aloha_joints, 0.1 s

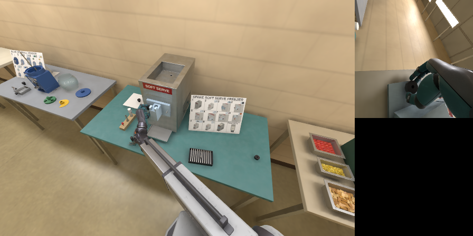R joints -60 70 236 -133 -53 82, 605 650 270, 99 -12 -12, 17 74 65, 31, tips 12 22 122, 24 68 123, 6 68 122, -8 28 66, -17 31 57. Torso joints 704. Base. Head 21 48. Camera 26 201 961, 62 24 -75, 36 -93 0
[-1.039, 1.215, 0.236, -2.314, -0.922, 1.428, 0.33, 0.012, 0.022, 0.122, 0.024, 0.068, 0.123, 0.006, 0.068, 0.122, -0.008, 0.028, 0.066, -0.017, 0.031, 0.057, 0.704, 0.000, 0.000, 0.000, 0.370, 0.846]

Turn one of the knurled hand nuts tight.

[-1.047, 1.258, 0.223, -2.129, -0.752, 0.908, 0.44, 0.014, 0.018, 0.122, 0.024, 0.074, 0.123, 0.006, 0.074, 0.123, -0.008, 0.028, 0.070, -0.017, 0.031, 0.063, 0.704, 0.000, 0.000, 0.000, 0.370, 0.846]
